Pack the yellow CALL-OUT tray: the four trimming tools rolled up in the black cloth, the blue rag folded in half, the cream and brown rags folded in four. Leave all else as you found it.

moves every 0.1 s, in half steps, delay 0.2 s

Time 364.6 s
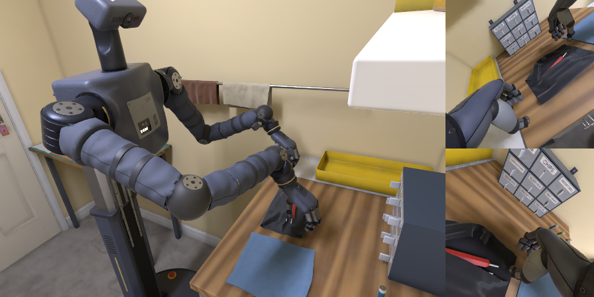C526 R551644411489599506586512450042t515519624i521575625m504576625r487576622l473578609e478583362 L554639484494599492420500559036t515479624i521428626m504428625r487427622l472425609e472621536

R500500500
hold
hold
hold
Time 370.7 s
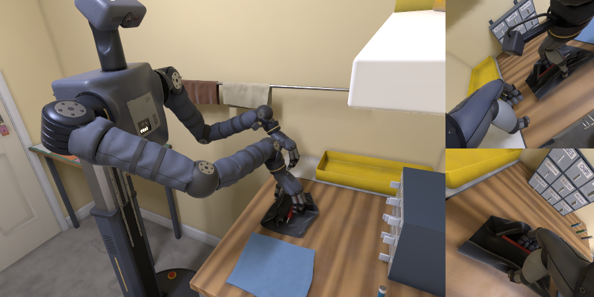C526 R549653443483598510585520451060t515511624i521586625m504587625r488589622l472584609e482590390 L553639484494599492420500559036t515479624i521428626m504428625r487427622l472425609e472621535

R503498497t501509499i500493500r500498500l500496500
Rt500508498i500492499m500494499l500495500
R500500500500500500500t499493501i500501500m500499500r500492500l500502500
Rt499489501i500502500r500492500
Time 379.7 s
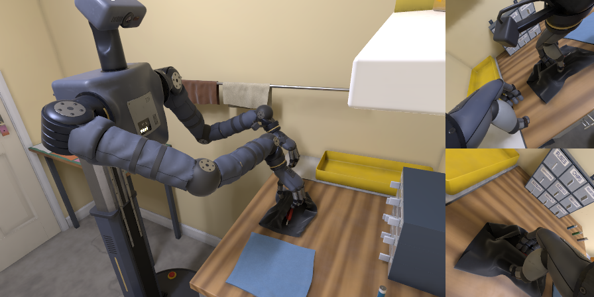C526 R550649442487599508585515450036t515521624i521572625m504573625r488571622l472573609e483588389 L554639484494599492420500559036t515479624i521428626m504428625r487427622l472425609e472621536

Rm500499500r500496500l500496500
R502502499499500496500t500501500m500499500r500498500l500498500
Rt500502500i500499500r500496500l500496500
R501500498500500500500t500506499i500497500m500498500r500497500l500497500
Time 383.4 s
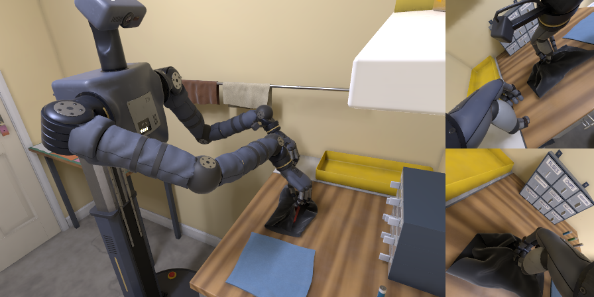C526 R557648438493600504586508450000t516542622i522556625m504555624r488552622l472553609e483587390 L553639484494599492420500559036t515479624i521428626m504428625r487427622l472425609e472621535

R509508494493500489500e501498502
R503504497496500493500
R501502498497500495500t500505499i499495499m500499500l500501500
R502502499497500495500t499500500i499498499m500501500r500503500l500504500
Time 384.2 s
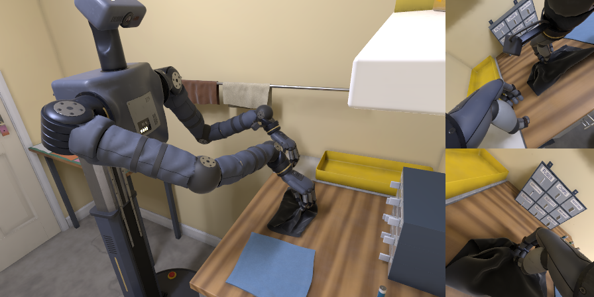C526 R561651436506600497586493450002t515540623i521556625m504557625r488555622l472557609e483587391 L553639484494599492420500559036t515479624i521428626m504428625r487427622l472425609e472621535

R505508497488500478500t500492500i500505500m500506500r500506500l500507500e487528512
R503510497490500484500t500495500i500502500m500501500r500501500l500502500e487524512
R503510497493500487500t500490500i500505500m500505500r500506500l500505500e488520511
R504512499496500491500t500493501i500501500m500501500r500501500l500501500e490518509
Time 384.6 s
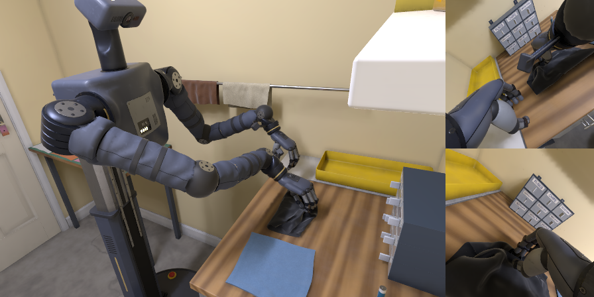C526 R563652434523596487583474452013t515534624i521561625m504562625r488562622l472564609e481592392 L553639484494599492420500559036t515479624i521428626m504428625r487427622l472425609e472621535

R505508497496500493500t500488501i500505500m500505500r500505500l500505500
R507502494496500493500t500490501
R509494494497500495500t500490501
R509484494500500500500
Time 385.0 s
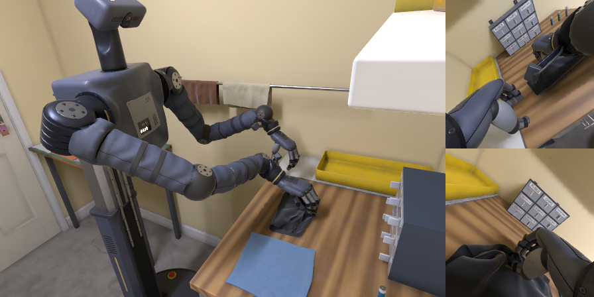C526 R565653434530594483581465453022t515528624i521565625m504565625r488566622l472568609e479595394 L553639484494599492420500559036t515479624i521428626m504428625r487427622l472425609e472621535

R511472493504502509500
R508460492509502518500t500501500i500501500m500501500r500501500l500501500
R499460490514498521500t500505500
R487470483515494519500t500504500i500502500m500502500r500502500l500502500
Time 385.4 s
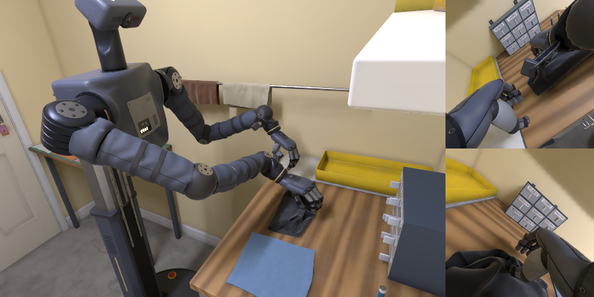C526 R567650433530594483581466453035t515518625i521568625m504568625r488569622l472571609e480593393 L554639484494599492420500559036t515479624i521428626m504428625r487427622l472425609e472621536

R481478476517492516500t500503500e501486442
R481480476517494518500e503474441
R479480476517494518500t500500499i500501500m500501500r500501500l500501500e503476448
R480482478515492519500t500499500r500501500e496486452
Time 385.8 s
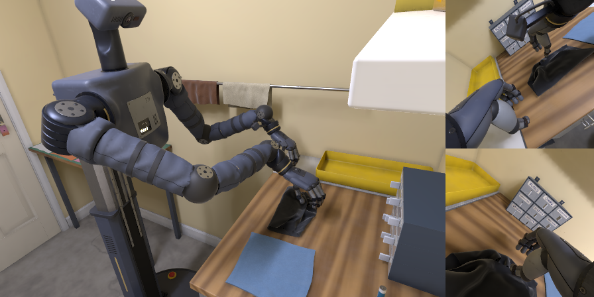C526 R564643430516599494586483453033t515523625i521570625m504570625r488570622l472572609e481589383 L554639484494599492420500559036t515479624i521428626m504428625r487427622l472425609e472621536

R486486485512494513500e495492466
R494492493
hold
hold
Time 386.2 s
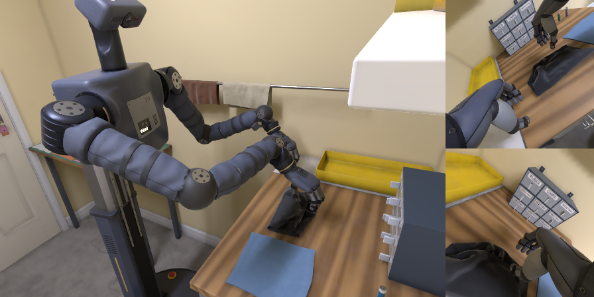C526 R560639426504600506590499456034t515522625i521571625m504571625r488572622l472573609e481586373 L553639484494599492420500559036t515479624i521428626m504428625r487427622l472425609e472621536

R499502502
R493506512503500503500
R489508521508502508500i500501500m500501500r500501500l500501500
R486510524511502510500
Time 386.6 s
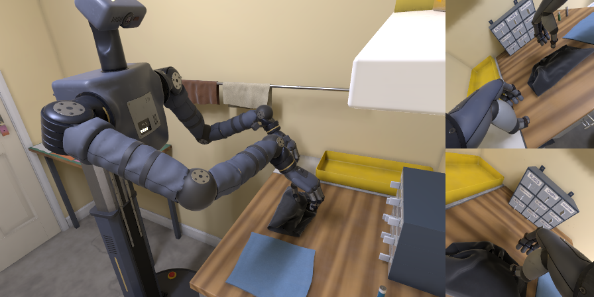C526 R560639426503600506590500456034t515522625i521571625m504571625r488572622l472573609e481586373 L554639484494599492420500559036t515479624i521428626m504428625r487427622l472425609e472621536

R486510524509502510500
R486510524509502510500
R486512526508502508500
R486512524508504508500e503498512
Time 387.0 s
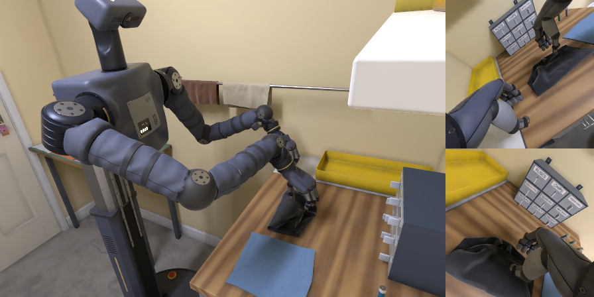C526 R557641431496599513589509455035t515522625i521572625m504572625r488573622l472574609e481587376 L553639484494599492420500559036t515479624i521428626m504428625r487427622l472425609e472621536

R488510524509504510500e508484508
R488510524511502510500e512480505
R488510524510502508500e508488506
R491510515505502505500e504496507
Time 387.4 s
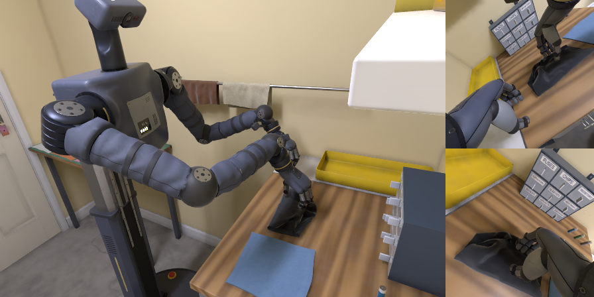C526 R553644437490598519587518454035t515522625i521572625m504572625r488573622l472574609e482587378 L553639484494599492420500559036t515479624i521428626m504428625r487427622l472425609e472621536

R495514505e502500506
R500516500
R499514498
R498514499
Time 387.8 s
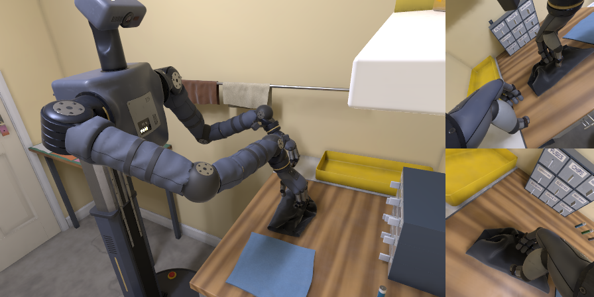C526 R551646440486596524586524454035t515522625i521572625m504572625r488573622l472574609e483585380 L553639484494599492420500559036t515479624i521428626m504428625r487427622l472425609e472621535

R498512501
R493508504
R486502508
R482500509
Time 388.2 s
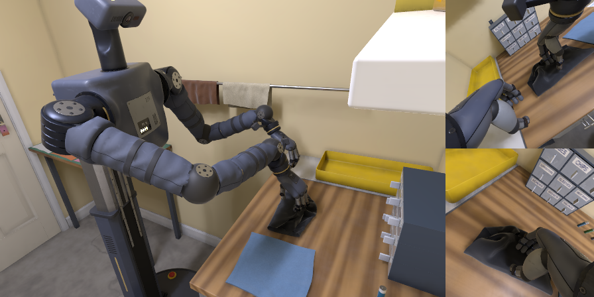C526 R551650440486596524586524454035t515522625i521572625m504572625r488573622l472574609e482587380 L553639484494599492420500559036t515479624i521428626m504428625r487427622l472425609e472621535

R482500511
R484500508
R484502508
R484502510
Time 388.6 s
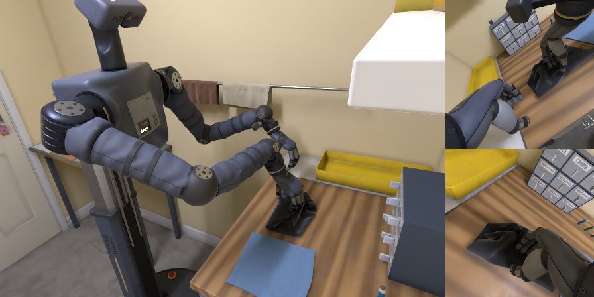C526 R548650442487596524586523454035t515522625i521572625m504572625r488573622l472574609e482588380 L553639484494599492420500559036t515479624i521428626m504428625r487427622l472425609e472621535

R482500511
R482500511m500501500
R484500508
R484500508
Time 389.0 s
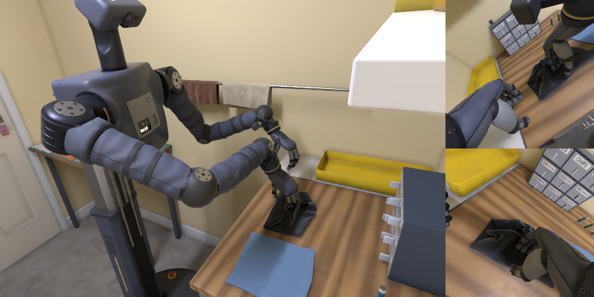C526 R544650444487596524586523454035t515522625i521572625m504572625r488573622l472574609e481589379 L553639484494599492420500559036t515479624i521428626m504428625r487427622l472425609e472621535

R484500510
R482500511
R482500511
R484500510e502498499
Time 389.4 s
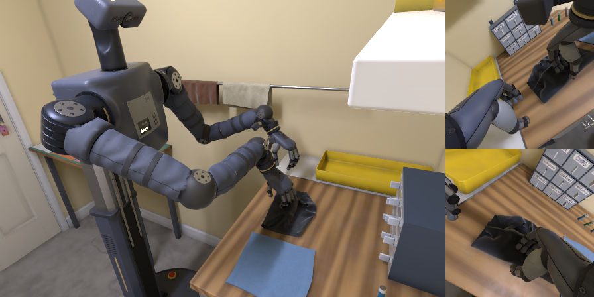C526 R541650446487596524586523454035t515522625i521572625m504572625r488573622l472574609e480590379 L553639484494599492420500559036t515479624i521428626m504428625r487427622l472425609e472621535

R484500510
R482500511
R484498508
R489482505
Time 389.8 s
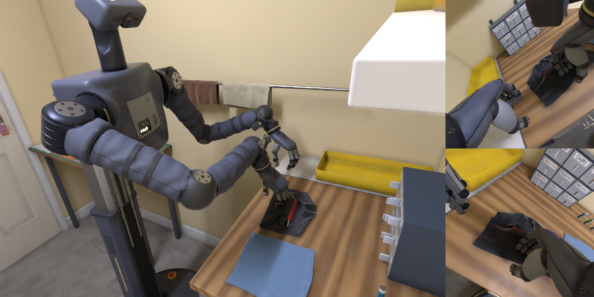C526 R537650449487596524586523454035t515522625i521572625m504572625r488573622l472574609e480590379 L553639484494599492420500559036t515479624i521428626m504428625r487427622l472425609e472621535

R494468500
R496468493498498499500
R497478490497496497500e497498488
R500482484497498495500
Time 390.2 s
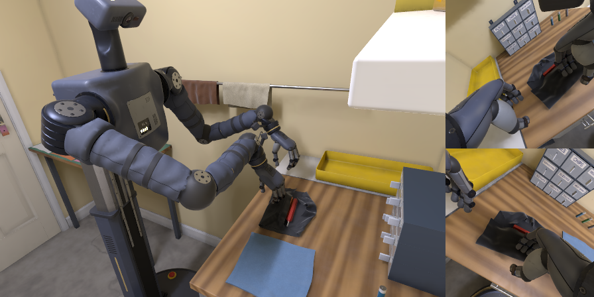C526 R534646450487596524586523454035t515522625i521572625m504572625r488573622l472574609e480590378 L553639484494599492420500559036t515479624i521428626m504428625r487427622l472425609e472621536

R502484477497498495500
R503486470496496493500
R505488464496498493500
R507490457497498495500
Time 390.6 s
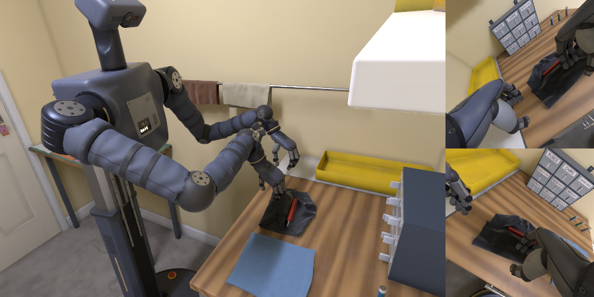C526 R534642446490597521587519455035t515522625i521572625m504572625r488573622l472574609e480589375 L553639484494599492420500559036t515479624i521428626m504428625r487427622l472425609e472621535

R508492452497498495500
R509494448498496492500
R509496448498496494500
R505498466497498497500
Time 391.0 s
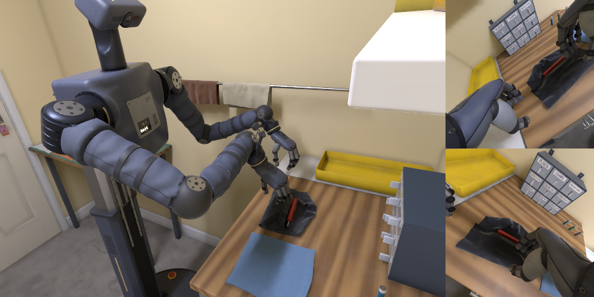C526 R536640437494598518589513456035t515522625i521572625m504572625r488573622l472574609e478587367 L553639484494599492420500559036t515479624i521428626m504428625r487427622l472425609e472621535

R503500487
hold
hold
hold
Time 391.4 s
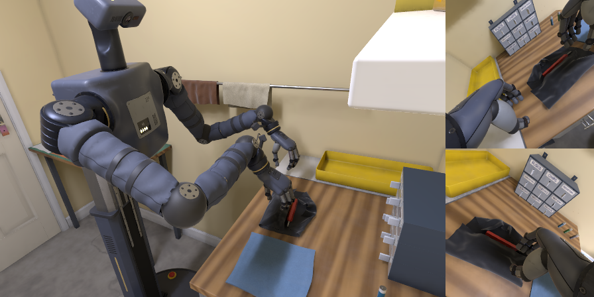C526 R537639429497599517590510458035t515522625i521572625m504572625r488573622l472574609e476587361 L553639484494599492420500559036t515479624i521428626m504428625r487427622l472425609e472621535

hold
R503508489499492496500t500498500i500502500m500501500r500502500l500502500 L506510474500504500500i500499500m500499500l500499500
R508518477498482494500t500497500i500503500m500503500r500503500l500503500e491494475 L509520448498508499500t500501500r500499500
R509524471498478492500 L512524437498508499500
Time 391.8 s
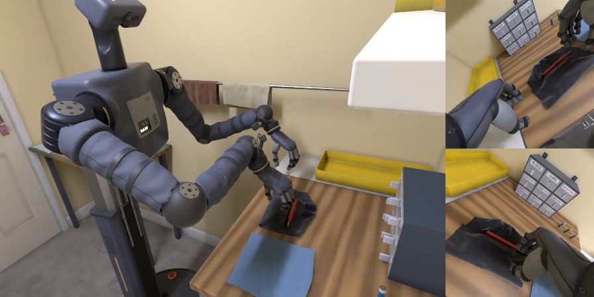C526 R538639429497599517590510458035t515522625i521572625m504572625r488573622l472574609e476587361 L553639484494599492420500559036t515479624i521428626m504428625r487427622l472425609e472621535

R511524470496478493500t500497500i500503500m500503500r500503500l500503500 L512522437498508499500t500502500i500499500m500499500r500498500l500499500
R509524473496478493500 L511522439498508499500r500499500
R508522475497478490500t500497500i500502500m500502500r500502500l500503500 L512522441498510499500i500498500m500499500r500499500l500498500
R507522473497480490500 L512522441498510499500t500501500i500499500m500499500
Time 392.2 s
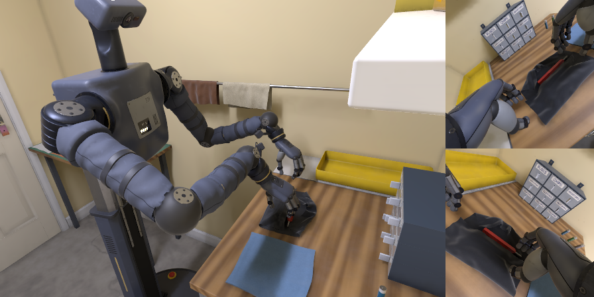C526 R540644424500599514596505472041t515519625i521575625m504575625r488576622l472577609e473586355 L556644472494599491423501564038t515480624i521427626m504427625r487426622l472424609e476622528

R509520473496480493500i500501500 L510522444498508499500
R506514484499488496500 L505514464
L501504489
L501498502
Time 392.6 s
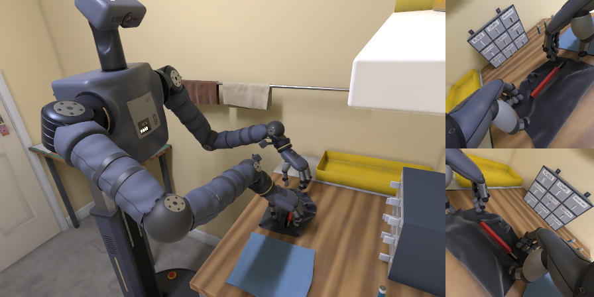C526 R542649418504599512599498488046t515516625i521577625m504577625r488578622l472580609e469586350 L559649459494599490428503569041t515481624i521425626m504425625r487425622l472423609e480623520

R499498502
hold
hold
R501500498
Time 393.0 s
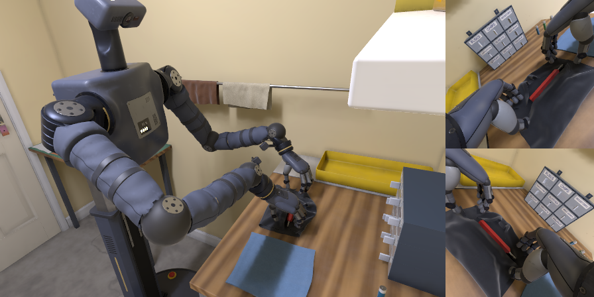C526 R542649418504599512599497489046t515516625i521577625m504577625r488578622l472580609e469587349 L559649457494599489428503570041t515481624i521425626m504425625r487425622l472423609e480623519

hold
R500500500
hold
hold
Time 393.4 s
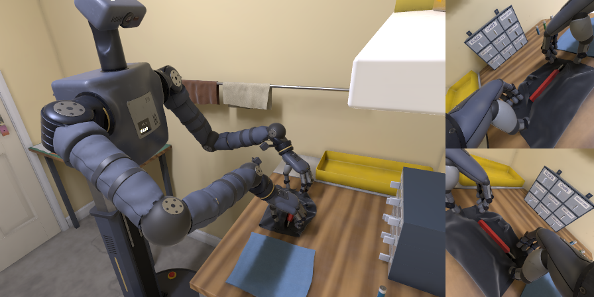C526 R542649417504599512599497489046t515516625i521577625m504577625r488578622l472580609e469587349 L559649457494599489428503570041t515481624i521425626m504425625r487425622l472423609e480623519

hold
R498510499500498500500t500498500i500502500m500502500r500502500l500502500 L501510502500504500500r500499500
R498518499500496500500 L501518504500508500500
R498520501500496500500 L501520502
